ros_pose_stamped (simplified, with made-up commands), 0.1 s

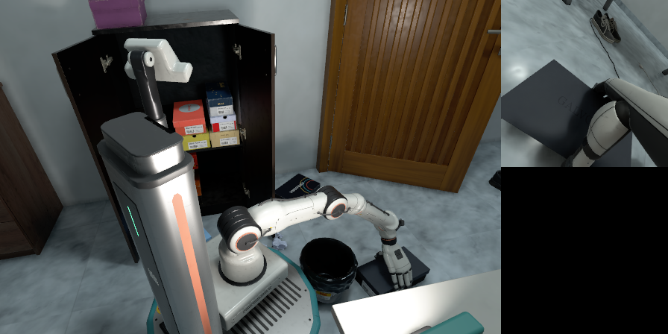R 709 -299 58, 5 18 -98, -28 -94 -19, 136, tips 24 -26 170, 30 153 172, 5 150 178, -18 149 173, -40 154 141. Base. Camera -359 -552 1315, 55 62 -56, 73 -68 -5
pose: {position: {x: 0.7091, y: -0.2994, z: 0.0576}, orientation: {x: -0.985, y: 0.142, z: -0.013, w: 0.095}}
gripper: {position: 0.1363}
thumb: {thumb_x: 0.0240, thumb_y: -0.0262, thumb_z: 0.1697}
index: {index_x: 0.0297, index_y: 0.1530, index_z: 0.1720}
middle: {middle_x: 0.0052, middle_y: 0.1504, middle_z: 0.1776}
ring: {ring_x: -0.0181, ring_y: 0.1489, ring_z: 0.1728}
little: {little_x: -0.0400, little_y: 0.1540, little_z: 0.1414}
base: {forward: 0.0000, left: 0.0000, turn_left: 0.000}

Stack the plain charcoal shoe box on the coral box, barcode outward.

pose: {position: {x: 0.7084, y: -0.2993, z: 0.0579}, orientation: {x: -0.984, y: 0.151, z: -0.013, w: 0.090}}
thumb: {thumb_x: 0.0189, thumb_y: -0.0081, thumb_z: 0.1727}
index: {index_x: 0.0291, index_y: 0.1429, index_z: 0.1757}
middle: {middle_x: 0.0056, middle_y: 0.1368, middle_z: 0.1789}
ring: {ring_x: -0.0179, ring_y: 0.1445, ring_z: 0.1738}
little: {little_x: -0.0397, little_y: 0.1467, little_z: 0.1463}
base: {forward: 0.0001, left: 0.0000, turn_left: 0.000}
